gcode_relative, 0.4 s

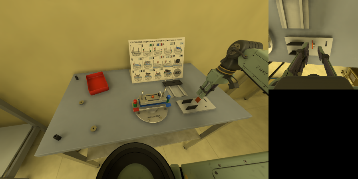R 604 -386 936, -1 8 -100, 20 -98 -9, 28. Base. Head 2 45. Camera 237 3 1330, 70 2 -71, 3 -100 0

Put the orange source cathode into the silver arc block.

G91 G1 X-0.5 Y1.0 Z-14.9
